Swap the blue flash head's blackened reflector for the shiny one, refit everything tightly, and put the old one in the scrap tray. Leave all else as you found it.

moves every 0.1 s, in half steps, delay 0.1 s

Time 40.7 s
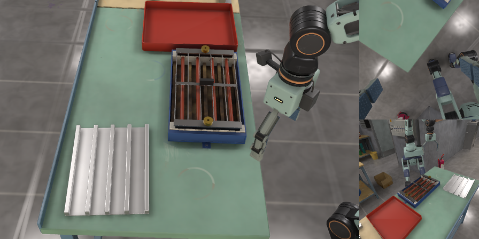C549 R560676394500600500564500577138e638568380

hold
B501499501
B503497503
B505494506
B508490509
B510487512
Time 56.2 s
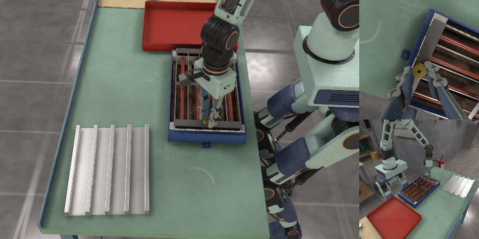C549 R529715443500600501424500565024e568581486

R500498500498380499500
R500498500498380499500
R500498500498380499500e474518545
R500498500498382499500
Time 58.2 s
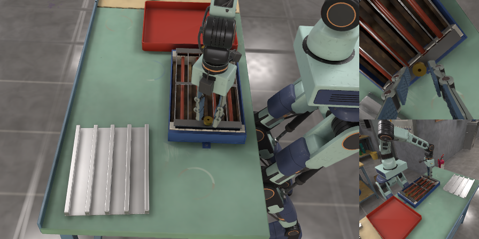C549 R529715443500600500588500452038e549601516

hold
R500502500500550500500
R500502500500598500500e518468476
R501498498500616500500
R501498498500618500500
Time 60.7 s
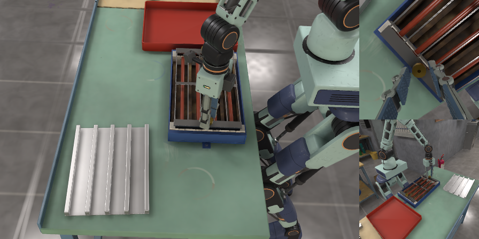C549 R529715443500600500563500578038e576578474

R500500500502616501500
R500500500502610501476e513498480
R500500500500570500500
hold
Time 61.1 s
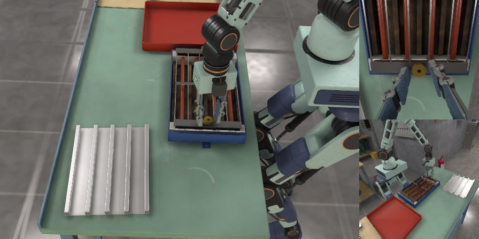C549 R529715443500600500600500508033e578578470

hold
hold
R499500497500500500500
hold
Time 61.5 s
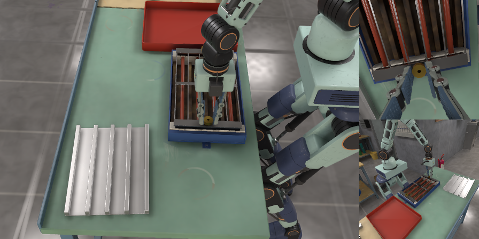C549 R529715443500600500600500504025e578578470

hold
R500500500500450500500
R500500500500400500500
R501500498500380500500
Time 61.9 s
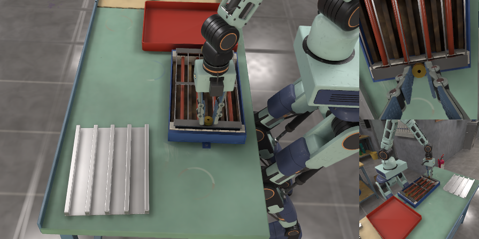C549 R529715443500600500596500528025e577578472

R501500498500378500500
R501500498500378500500
R501500498498380499500
R501500498498382499500
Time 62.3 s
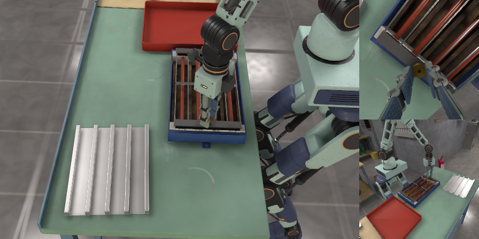C549 R529715443500600501537499593025e574578477

R501500498497382501500
R501500498497380501500
R501500498498380499500e478508538
R501498498498378499500
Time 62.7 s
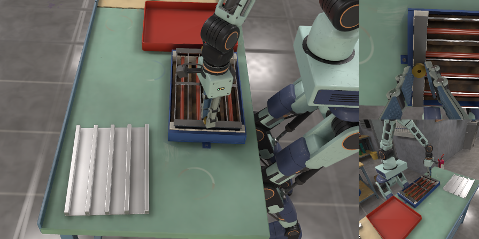C549 R529715443500600501451499587025e570579484

R500498500498380499500
R500498500498380499500
R500498500498380499500
R500498500498380499500
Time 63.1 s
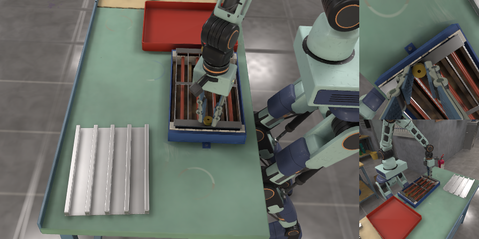C549 R529715443500600501401500516025e566582491

R500498500498382499500
R500498500498380499500e473522547
R500498500498378499500
R498498499498382499500
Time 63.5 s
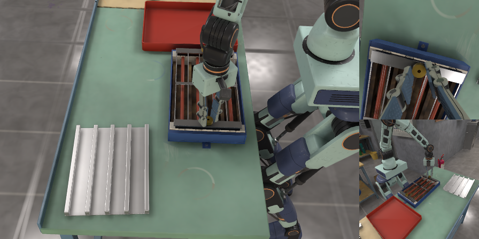C549 R529715443500600501419500441025e562585497

R498498499498380499500
R498498499497382501500
R498498499499380502500
R498498499499382502500e472538541
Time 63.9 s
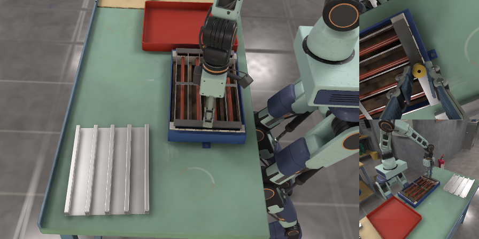C549 R529715443500600501507501400025e555593508

R498496499497382501500
R498496499497380501500
R498496499497386501500
R498496499497430501500
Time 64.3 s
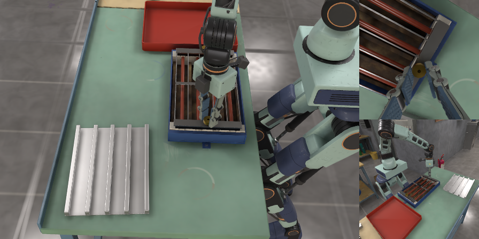C549 R529715443500600501581500442025e549601516

R498496499497474501513
hold
hold
R498496499500502500500
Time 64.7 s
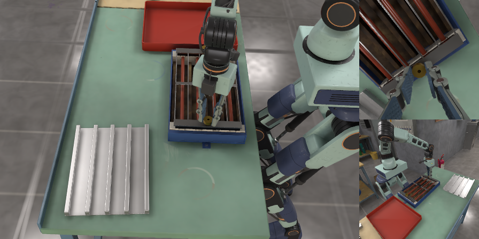C549 R529715443500600500592500461025e549602517

hold
hold
R503502499
hold
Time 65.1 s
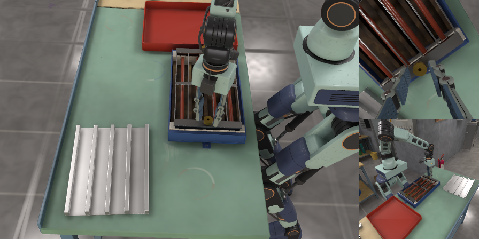C549 R529715443500600500592500460038e549602516

hold
hold
R500500500500550500500
R500500500500600500500e518470478
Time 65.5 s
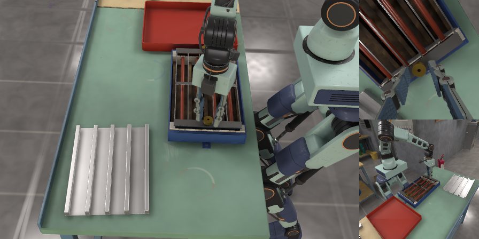C549 R529715443500600500590500457038e549602516

R502500501501620498500
R502500501499620497500
R498500499500620500500
R500500500500620500500
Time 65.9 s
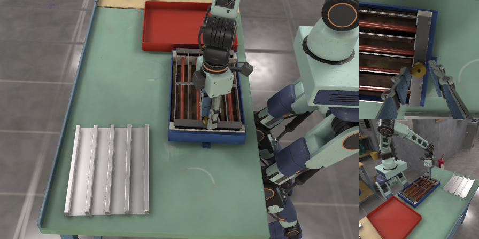C549 R529715443500600500524500403038e553595511

R500500500500620500500
R500500500501618498500
R500500500501618498500
R500500500500620500500
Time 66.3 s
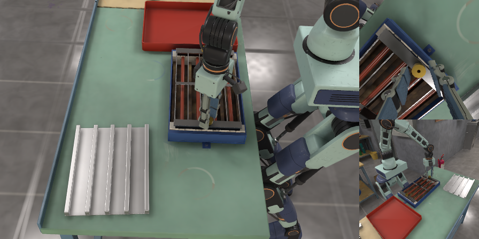C549 R529715443500600500431500427038e561586499

R500500500500622500500
R501500498501618498500e520484468
R500500500501618498500
R500500500500620500500
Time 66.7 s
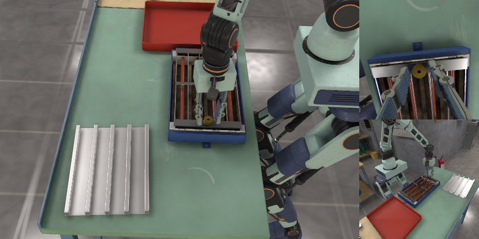C549 R529715443500600500400500509038e566582491

R500500500500620500500
R500500500501618498500
R500500500501618498500
R500500500500620500500
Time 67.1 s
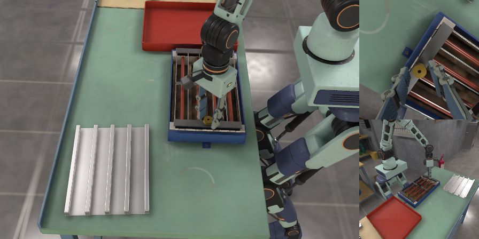C549 R529715443500600500435500576038e569580485

R500500500500620500500
R500500500500620500500
R500500500501620498500e512496477
R502500501501620498500
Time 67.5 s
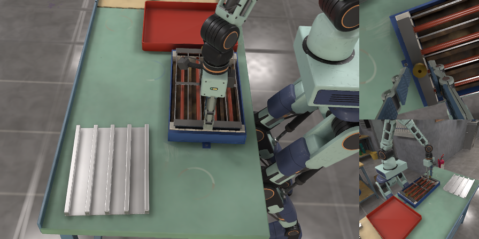C549 R529715443500600500530500595038e574578478

R500500500500618500500
R500500500500620500500
R500500500500620500500
R500500500501610498476
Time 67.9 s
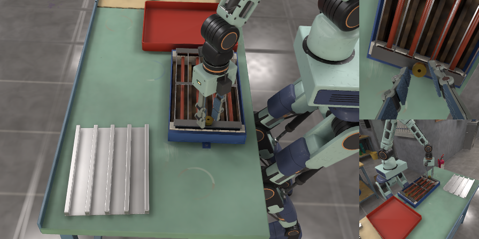C549 R529715443500600499593500537038e577578472

R500500500501572498500
R500500500502526501500
hold
hold
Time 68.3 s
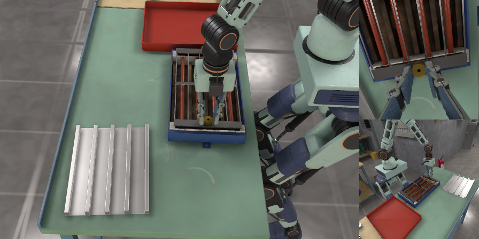C549 R529715442500600500600500506026e578578469

R499500502500500500500
hold
hold
R500500500500450500500
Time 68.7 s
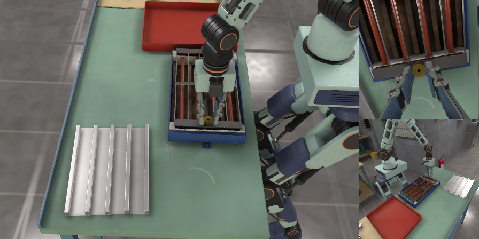C549 R529715442500600500600500506025e578578469

R500500500500400500500
R500500500500382500500
R500500500499380502500
R497500501497378501500e481502535
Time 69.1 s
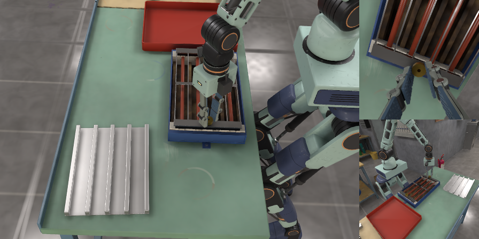C549 R529715443500600500565500576025e576578474

R498500499500380500500
R498500499499380502500
R498500499497378501500
R497500498498378499500
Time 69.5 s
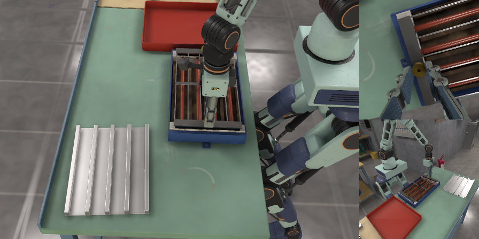C549 R530715443500600501481499598025e572579481

R497500498497380501500
R498500496497380501500e478510538
R498500496497382501500
R498500496497378501500
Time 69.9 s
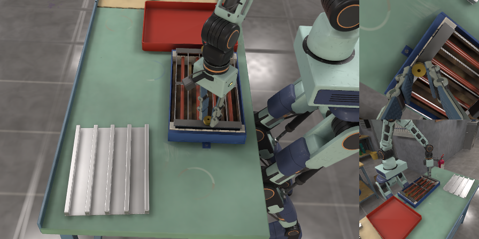C549 R529715443500600501411500546025e568580488

R498498496498380499500
R499498494498378499500
R500498496497382501500
R500498496498378499500e472524546
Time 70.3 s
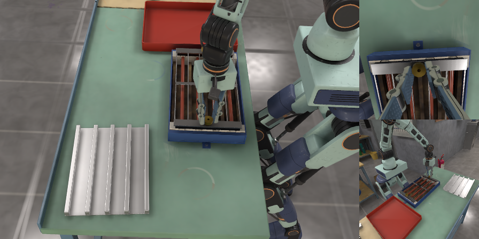C549 R529715443500600501409500459025e563584495

R500498496498380499500
R500498496497380501500
R502498497498380499500
R502498497498380499500
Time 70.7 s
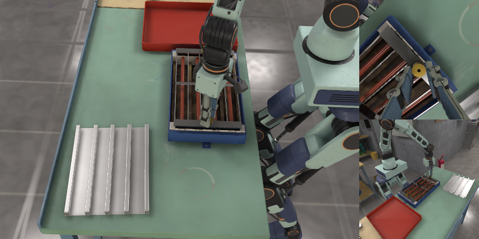C549 R529715443500600501474501403025e557590504

R502498497497378501500
R501498498498378499500
R501498498498378499500
R503498499497382501500e474544542
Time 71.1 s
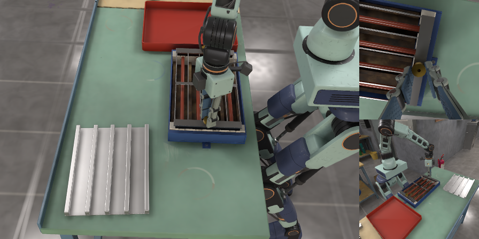C549 R529715443500600501560501420025e552597512

R502496501497390501500
R500494500498428499500
R500492500
hold
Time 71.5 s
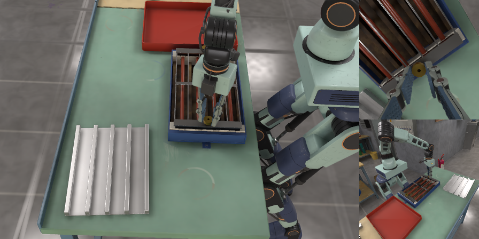C549 R529715443500600500592500462025e549603517

hold
R500494500
R500496500500500500513
hold
R502500501
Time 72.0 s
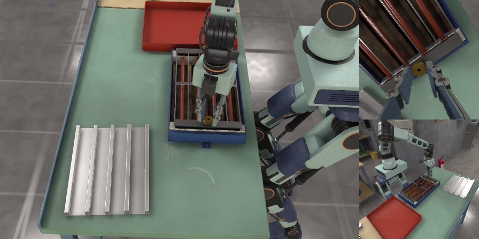C549 R529714442499600500592501462039e549602517

hold
R502502501501508498500
R500502500501550498500
R500500500500594500500
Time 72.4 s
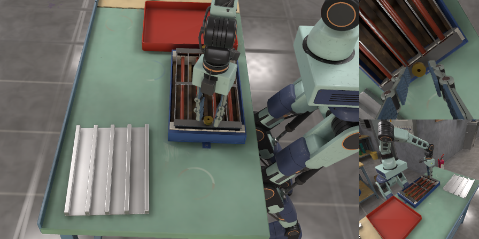C549 R529715443500600501585500448039e549601515

R500500500500614500500
R502500501500620500500e524464468
R500500500500620500500
R501500498498620499500
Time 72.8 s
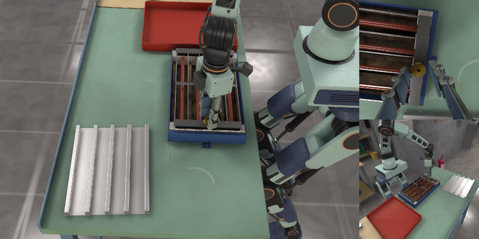C549 R529715443500600500515500401039e555593508

R501500498498620499500
R500500500501620498500
R500498500501620498500
R500500500501620498500
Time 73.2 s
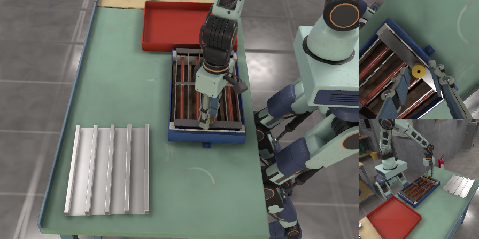C549 R529715442500600500432500427039e561586499

R500500500501618498500
R500500500500620500500e521482466
R500500500500620500500
R502500501501618498500
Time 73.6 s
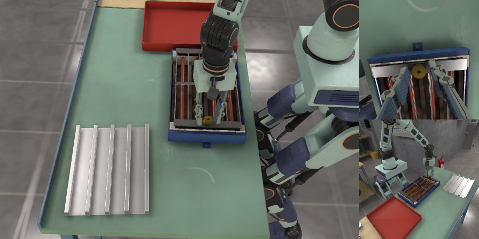C549 R529715443500600500400500508039e565582492

R500500500501618498500
R500500500500620500500
R500500500500618500500
R500500500501620498500
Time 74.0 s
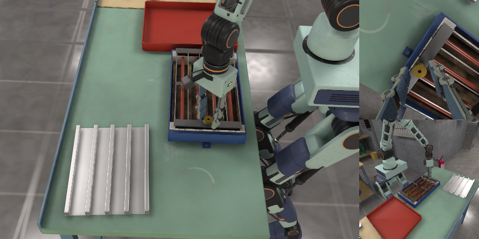C549 R529715443500600500444500583039e570579484

R500500500501618498500
R500500500501620498500
R500500500500618500500
R500500500502620501500e515496476
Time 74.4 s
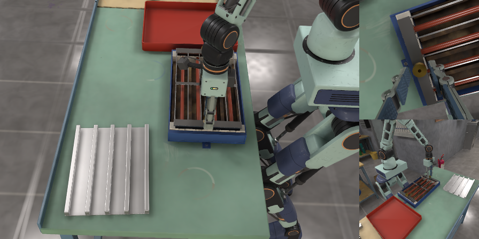C549 R529715442500600500529500596039e574578477

R502500501501620498500
R500500500500618500500
R498500499500620500500
R500500500500610500476
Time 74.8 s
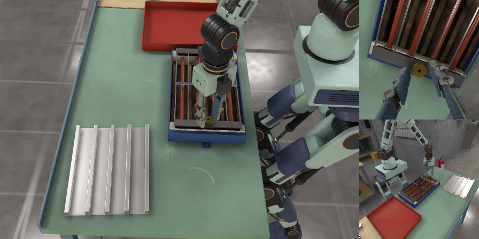C549 R529715442500600500593500537039e577577472

R499500502500570500500
hold
hold
R500500500
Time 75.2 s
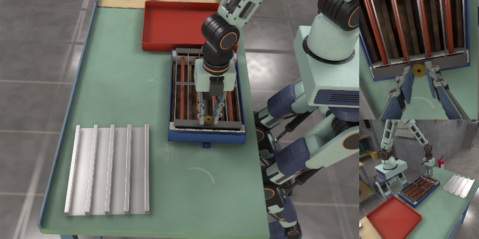C549 R529715443500600500600500507025e578577470

R500500500500500500500
hold
hold
R500500500500450500500
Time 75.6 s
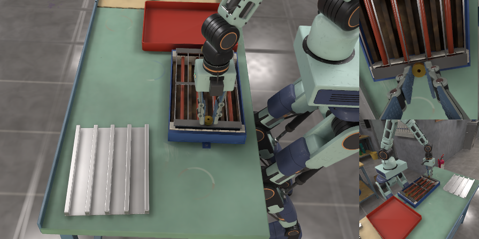C549 R529715443500600500600500507024e578577470

R500500500500400500500
R500500500500380500500
R500500500500382500500
R498500499500380500500
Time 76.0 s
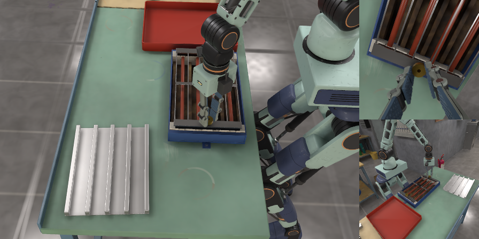C549 R529715443500600500563500577024e575578475

R498500499499382502500
R498500499499378502500
R498500499499378502500e481506535
R498500499497382501500
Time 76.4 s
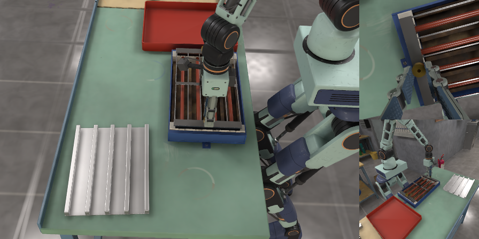C549 R529715443500600501479499598024e572579481

R499500497497382501500
R499500497499382502500
R499498497497382501500
R499498497498378499500
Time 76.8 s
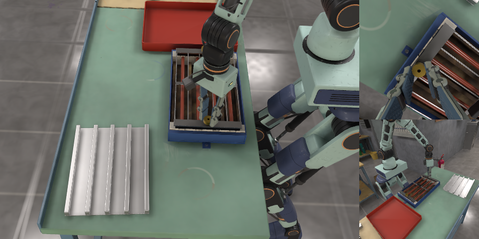C549 R529715443500600501411500545024e568580488

R499498497497380501500
R499498497497382501500
R499498497500382500500e474522542
R499500497500380500500
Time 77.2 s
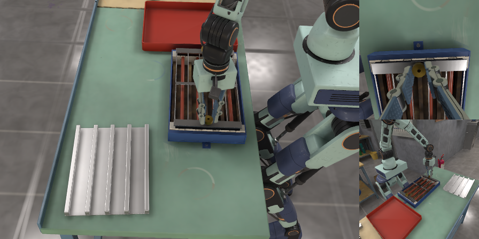C549 R529714443500600501409500459024e563584496

R501500498497380501500
R501500498497382501500
R501500498499378502500
R501500498500380500500
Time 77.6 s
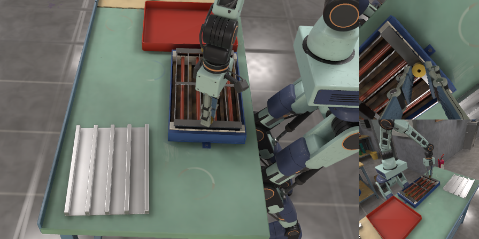C549 R529714443500600500475500403024e558589504

R501500498498378499500
R500502500498380499500
R500502500500380500500
R502502501500380500500e472544537
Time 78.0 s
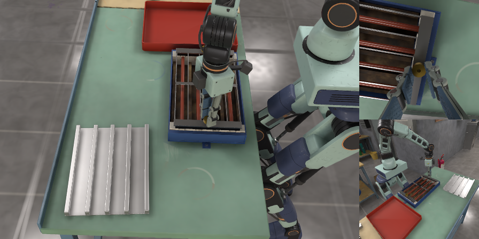C549 R529714442500600500560500420024e552597513

R502500501499388502500
R500498500499430502500
R500496500
R500496500
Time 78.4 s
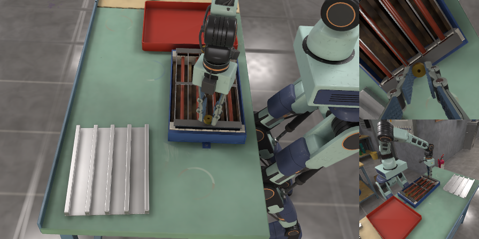C549 R529714442500600500593500463024e549603517

hold
hold
hold
R500490500
R500480500500506500500
